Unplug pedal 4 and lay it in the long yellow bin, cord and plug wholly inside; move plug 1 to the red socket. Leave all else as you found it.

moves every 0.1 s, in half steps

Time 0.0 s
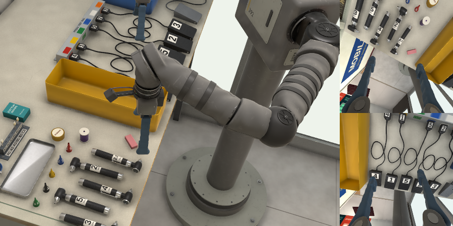C547 R505725556500600500489500599124e515656639 L513731443500600500489500599124e590684419

R500500500500500500460 L500500500500500500460
R487504499501504503460 L503502521500502500460
R466512494501508506460 L508504553501506503460
R440520490501514510500 L513506590501512506500
R418528487501518513460 L519510615500514507471
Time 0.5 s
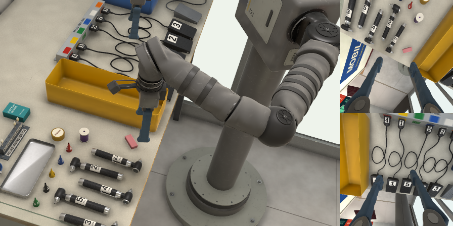C547 R499727555497600501494499600084e515656637 L514731452498600500493500600084e590684419

R406532487500520514462 L523512630500516507500
R400534485501522517500 L523512637500516507500e471512519
R397534486501522517500 L524512639503516507500e462512525
R396534485501522517500 L524512639503518507500e456514531
R396534485501522517500 L524512639503518507500e453510536
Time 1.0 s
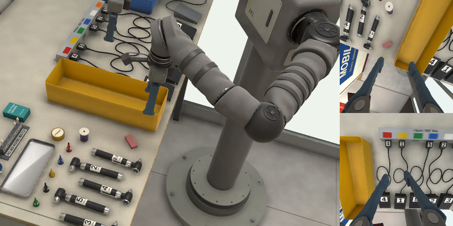C547 R479734552487599503509499600046e512660630 L518734479493600500504500600077e584686423

R397532483501522520500 L524512639502518508500e447510542
R398536484501524520500 L526510641502518508500e442508548
R402542486501524520500 L525510642502518508500e437508557
R412552488501520517500 L524512639503518507500e435508563
R429564495 L524512639503516507500e433508571
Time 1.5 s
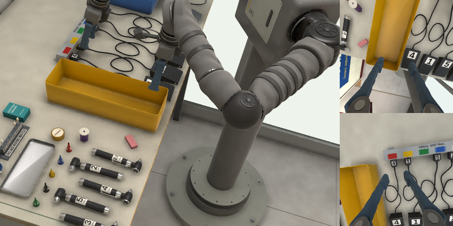C547 R460742549477597506524499597046e510665620 L523736507487599502516500599077e572687433

R450566496 L521520621503514507500
R468562501 L517534592501512506500
R483548501 L511538557
R490532501 L505532532
R494520501 L502520518502502501500
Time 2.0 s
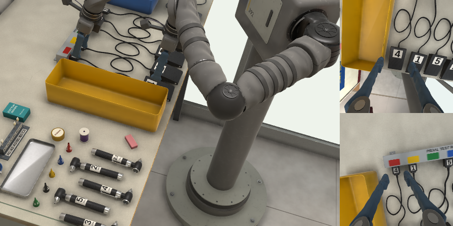C547 R455753549475597507526500597046e509672617 L525742522485599503522501598077e564691443

hold
hold
hold
hold
R500502500 L500504500
R497512501 L500522500
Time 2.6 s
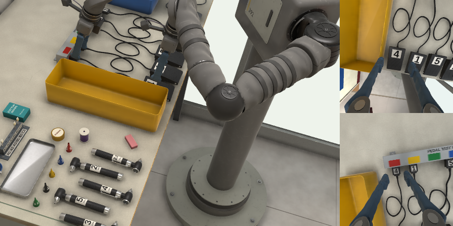C547 R455753549475597507526500597046e509673617 L525743523485599503522500597077e564692444

R494524501 L500546500
R492534502 L500568500e512560503
R491542503 L500580500e517572504
R488542504 L500582500e518574505
R489540502 L500580500
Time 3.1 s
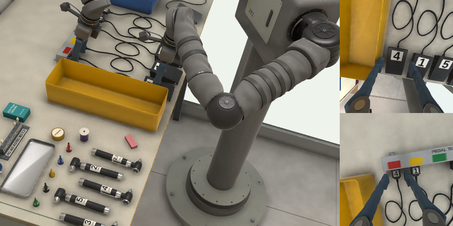C547 R453760549475597507526500597046e509677616 L525755523485599503522500597077e566703444

R492536502 L500570500
R492530502499502502500 L500560500
L500540500
R497512501 L500522500
R500504500500500500500
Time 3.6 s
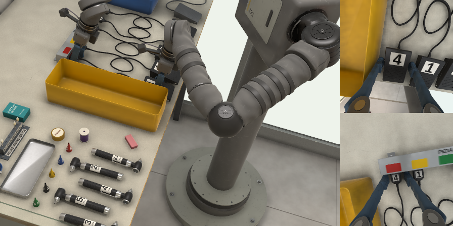C547 R451765550475597507527500596046e509680615 L525766523485599503522500597077e569711445

R500502500500500500460 L500502500500498500460
R500500500500500500460 L500500500500498500460
R500500500500500500460 L500500500500500500460
R500500500500500500461
hold
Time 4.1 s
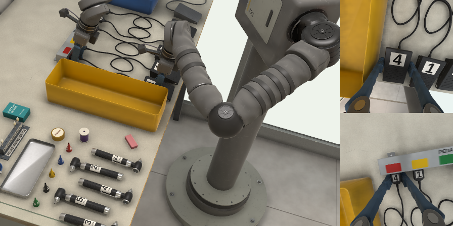C547 R452766550475597507527500596022e509680615 L525766523485599503522500598069e569711445

L500500500502500501490
L500500500500500500490
L500500500500500500490
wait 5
R504500498
R509502494
R513502492
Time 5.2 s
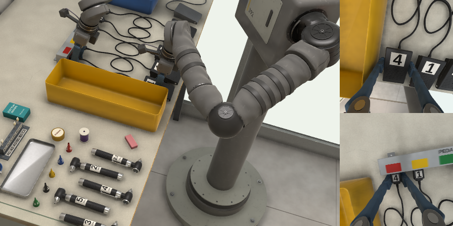C547 R451766550474596507527500596022e509680615 L525766523485599503522500598069e569711445

R518502490
R525502490
R531496489 L500496500
R535474490 L500474500
R529442492 L500444500
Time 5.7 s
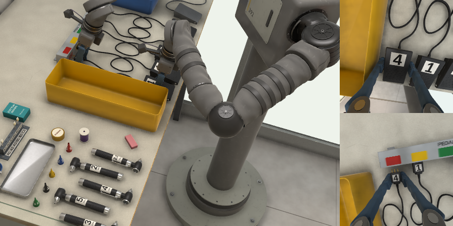C547 R456765548474596507526500596022e509679616 L525765523485599503522500598069e568710445

R520406499502500501500 L500406500e478430493
R512378500502500504500 L500376500e476408494
R504362500502500504500 L500358500e474390495
R503356499502500504500 L500352500e478380498
R500354496502500504500 L498350496e485376497
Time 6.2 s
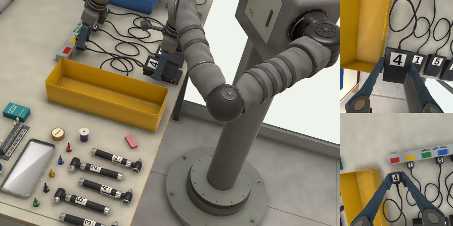C547 R458739548472596507526500596022e510665618 L525740523484599504522500598069e564693443

R498358484503500507500 L493354488e494380494
R492376457503500507500 L483374467e508404484
R483402427503500507500 L471402445500502500500
R477436397503500507500 L458436425500504500500
R473466380503500507500 L451464414500506500500
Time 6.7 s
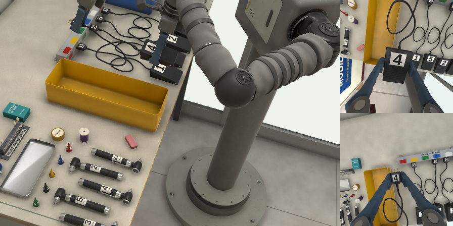C547 R456719538469595509526500597022e513653608 L521719516485599504523500597069e566676440

R473484380 L450482412
R477494392500500507500 L454492420499504502500
R484498425 L468496443499504502500e516518482
R491500459
hold
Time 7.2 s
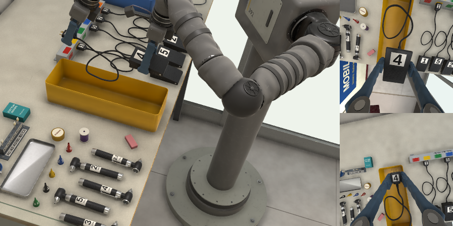C547 R452717520465593510526500596022e516655586 L513717502485599504526500597069e570678435

hold
hold
hold
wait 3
R500530500 L500530500
R499562497 L498562499
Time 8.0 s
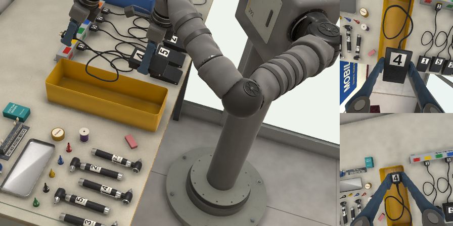C547 R451717519465593509526500596022e516655585 L513718502485599504526500597069e570679435

R498596496 L498594496
R497610491e487568494 L498608492e513588494
R494602480 L497600479
R491590466 L493590467
R491588466 L490586465
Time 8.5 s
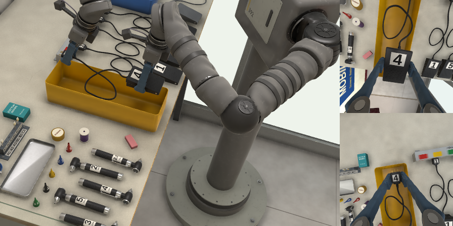C547 R451737516466593509526500596022e515667582 L512737499485599504526500596069e573694433

R493596474 L492594471
R495608485 L495606485e527584503
R498612492 L498612492
R499602497 L499602497
R498586499 L500584500
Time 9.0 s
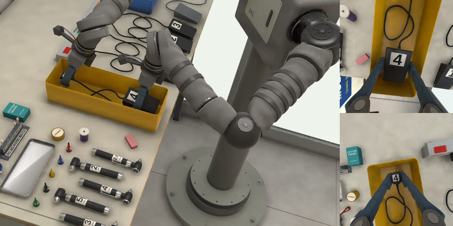C547 R450757513466593510526500596022e517681576 L511757495485599504526500597069e578709434

R500560500 L502558501
R500538500500500500524 L502538501500500500510
R500520500 L500520500500500500508
hold
L500502500
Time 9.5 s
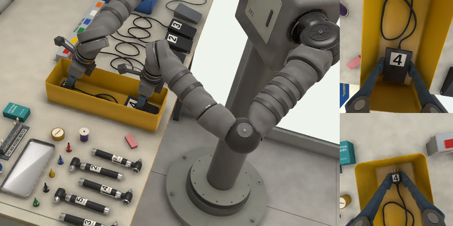C547 R450765513465593509526500596022e517686574 L511765495485599504526500596069e580714435

hold
hold
hold
hold
hold
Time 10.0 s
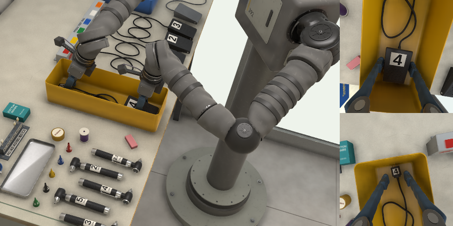C547 R450765513465593509526500596046e517686574 L511765495485599504526500597077e580714435

hold
R500466500 L500466500
R500432500 L500430500
R500396500 L500392500e480432487
R502380504 L501372498e477416488
R506378523 L498364484e482408484
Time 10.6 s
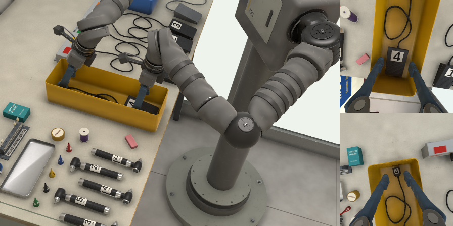C547 R449752513465593509526500596046e516677577 L511752495485599504526500597077e577705433

R512392551499500497500 L493368467e491408480
R520428587499500494500 L484388437
R525464612498500492500e468460637 L475412410
R530492629499500490500 L472434396
R532506635498500489500 L473450399
